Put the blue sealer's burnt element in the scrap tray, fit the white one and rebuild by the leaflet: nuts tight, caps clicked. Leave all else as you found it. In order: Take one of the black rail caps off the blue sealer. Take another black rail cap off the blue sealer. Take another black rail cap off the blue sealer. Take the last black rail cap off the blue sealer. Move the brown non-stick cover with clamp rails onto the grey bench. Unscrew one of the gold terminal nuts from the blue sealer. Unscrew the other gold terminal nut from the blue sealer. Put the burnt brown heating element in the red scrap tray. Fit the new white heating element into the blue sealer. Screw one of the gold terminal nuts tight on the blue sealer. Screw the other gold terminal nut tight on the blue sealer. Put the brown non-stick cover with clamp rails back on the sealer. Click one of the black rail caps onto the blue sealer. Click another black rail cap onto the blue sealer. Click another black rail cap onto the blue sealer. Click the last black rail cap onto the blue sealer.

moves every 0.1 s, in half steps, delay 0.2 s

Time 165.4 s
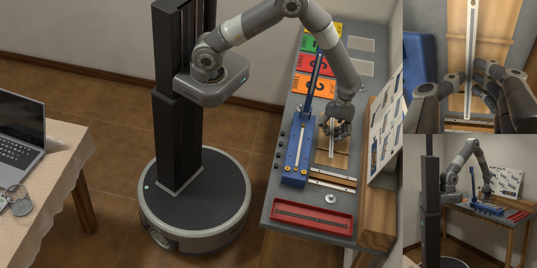C547 R644859591500600500598500479011t500481675i530515678m500515678r470515678e581715607

R453468441500502500500
R442486439501504503500
R437494442
R429498451501502503500
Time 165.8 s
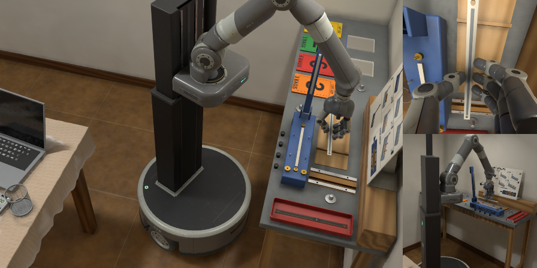C547 R637848582501600500598499478011t500481675i530515678m500515678r470515678e572708605

R422500459500504500500
R418500468500504500500
R419500478
R434506488
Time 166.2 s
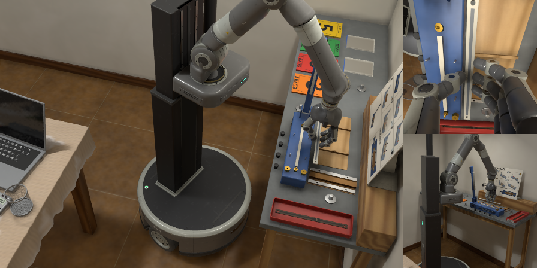C547 R622847571500600500597500476011t500481675i530515678m500515678r470515678e564704601

R453510496
R477508499
R493502500
hold
